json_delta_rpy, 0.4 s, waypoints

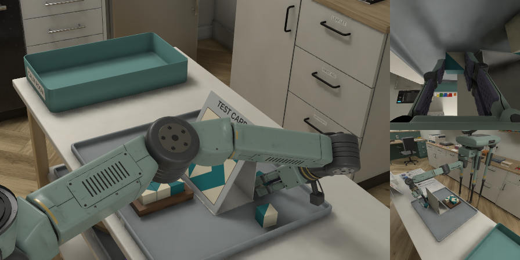R 874 208 40, -18 68 -71, -97 -25 0, 34. Base. Camera 224 -618 828, 41 74 -53, 89 -46 4

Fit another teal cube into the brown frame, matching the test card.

{"arm": {"position": {"x": 0.4, "y": -1.6, "z": 11.0}, "rotation": {"roll": -0.7, "pitch": -0.1, "yaw": 0.0}, "grip": 0.00}}
